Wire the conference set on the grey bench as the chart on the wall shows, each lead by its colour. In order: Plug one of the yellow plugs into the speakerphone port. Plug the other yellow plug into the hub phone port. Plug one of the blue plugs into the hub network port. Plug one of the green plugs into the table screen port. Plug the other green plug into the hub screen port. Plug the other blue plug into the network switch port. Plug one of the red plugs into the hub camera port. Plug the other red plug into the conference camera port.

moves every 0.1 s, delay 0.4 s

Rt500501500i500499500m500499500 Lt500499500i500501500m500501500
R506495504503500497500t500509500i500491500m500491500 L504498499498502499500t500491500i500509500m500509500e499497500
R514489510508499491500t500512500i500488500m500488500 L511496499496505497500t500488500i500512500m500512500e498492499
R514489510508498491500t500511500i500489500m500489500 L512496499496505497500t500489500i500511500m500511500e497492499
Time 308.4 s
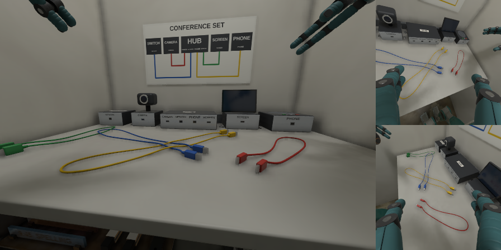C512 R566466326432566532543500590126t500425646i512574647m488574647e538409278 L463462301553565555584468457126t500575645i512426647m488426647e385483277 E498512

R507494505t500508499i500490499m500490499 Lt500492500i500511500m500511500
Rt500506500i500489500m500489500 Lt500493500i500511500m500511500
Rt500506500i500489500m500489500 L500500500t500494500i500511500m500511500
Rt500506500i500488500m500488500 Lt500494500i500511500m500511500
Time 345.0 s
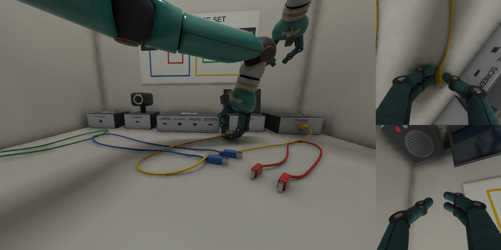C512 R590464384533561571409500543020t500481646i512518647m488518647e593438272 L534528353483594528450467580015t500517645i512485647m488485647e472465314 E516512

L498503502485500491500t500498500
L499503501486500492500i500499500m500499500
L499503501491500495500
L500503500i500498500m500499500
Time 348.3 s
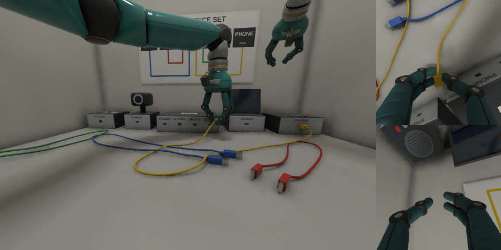C512 R590464384533561571409500542020t500481646i512518647m488518647e593438272 L521517352503600503423500563008t500513645i512489646m488487646e452461318 E516512

L492512512500483498500
L498510512500486499500
L500506508500492499500
hold
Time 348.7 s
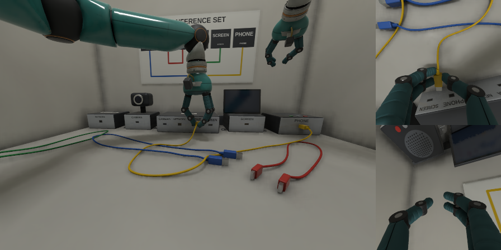C512 R590464384533562571409500542020t500481646i512518647m488518647e593438272 L507519351505600505408502539008t500513645i512489646m488487646e435461319 E516512

L500500500
hold
L501500501501500500500
L501499505502500498500
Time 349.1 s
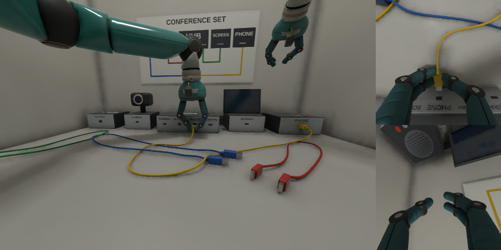C512 R590464384533562571409500543020t500481646i512518647m488518647e593438272 L505523355506600506402505519008t500513645i512489646m488487646e434464319 E516512

L502499509503500496500
L501499511
L501500511
L501500509
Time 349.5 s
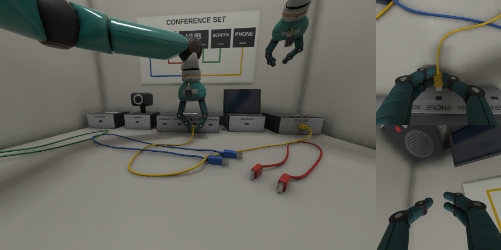C512 R590464384533561571409500543020t500481646i512518647m488518647e593438272 L505523356506600507402505519008t500513645i512489646m488487646e434464319 E516512

L501500507
L501500507
L501500509
L501499511
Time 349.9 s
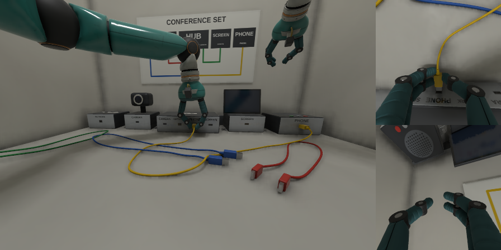C512 R590464384533561571409500543020t500481646i512518647m488518647e593438272 L506523360510599509402508519008t500513645i512489646m488487646e434465319 E516512

L501500511
hold
hold
hold
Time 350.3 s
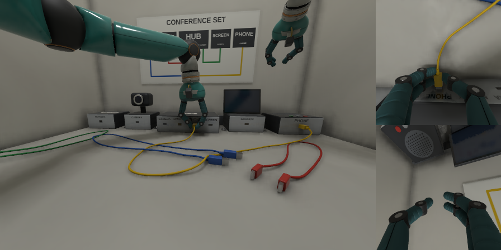C512 R590464384533561571410500543020t500481646i512518647m488518647e593438272 L506523363510599509402508519008t500513645i512489646m488487646e436465319 E516512

L500499505
hold
hold
L500500503
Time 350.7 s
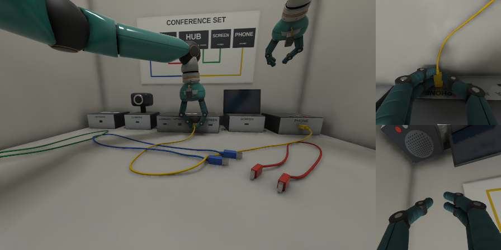C512 R590464384533561571409500543020t500481646i512518647m488518647e593438272 L506523365509599508402508519008t500513645i512489646m488487646e438466319 E516512

L500500500
L499500499
L500500499t500483492i500513494
L500500499t500488495i500508496m500509496
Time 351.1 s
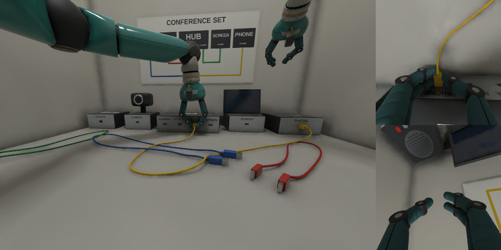C512 R590464384533561571409500543020t500481646i512518647m488518647e593438272 L506523365509599508402508519008t500513645i512489646m488487646e438466319 E516512

Lt500499499i500498499m500500499
Lt500507501i500491501m500493501
Lt500509501i500491501m500493501
Lt500508501i500492501m500493501
Lt500504500i500496500m500497500
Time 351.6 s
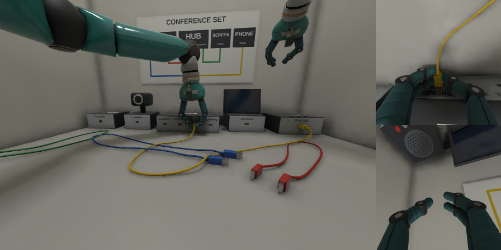C512 R590464384533562571409500543020t500481646i512518647m488518647e593438272 L506523364510599509402508519008t500513645i512489646m488487646e437465319 E516512

Lt500501500i500499500
Lt500499500
hold
L500499499
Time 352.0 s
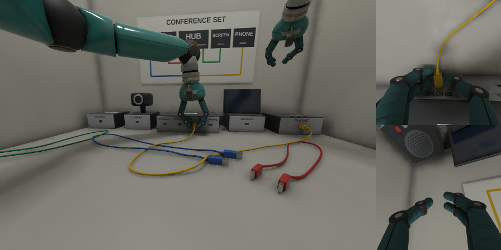C512 R590464384533562571409500543020t500481646i512518647m488518647e593438272 L506523364510599509402508519024t500521646i512480647m488480647e437465319 E516512

L500493498
L500486497
L500479498e499488499
L500476498500501500500t500499500m500501500e500486499
L502483493500507501500i500501500e500490499
L506494485500514502500e500495499
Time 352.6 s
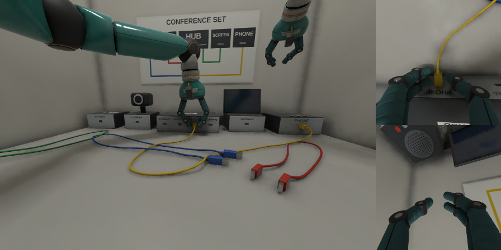C512 R590464384533562571409500543020t500481646i512518647m488518647e593438272 L506521363510599509402508519025t500521646i512479647m488479647e436465319 E516512

L510499478501520503500i500501500
L512499473501525503500
L512499470500527503500
L512499470500527503500
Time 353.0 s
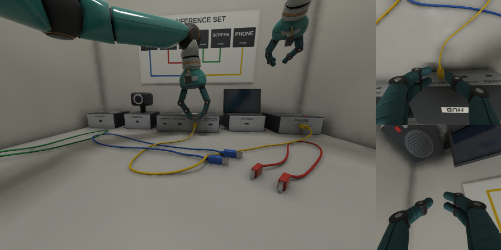C512 R590464384533562571409500543020t500481646i512518647m488518647e593438272 L507513361510599509404507526024t500521645i512480647m488480647e436460319 E516512

L513499471500527504500
L513499471500528504500
L513499471500527503500e509497500
L512499470499527503500e510497500
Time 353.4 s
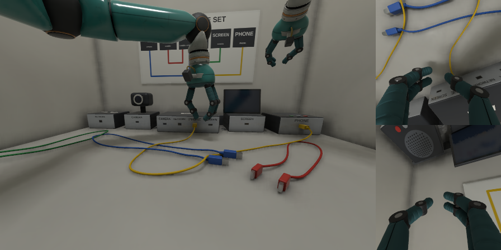C512 R590464384533562571409500543020t500481646i512518647m488518647e593438272 L512513349508599507420502559023t500520645i512480647m488480647e437459319 E516512

L512500470499527503500e512498500
L513501470499528502500e513500500
L513502471499528502500e512499499
L512505472499527502500
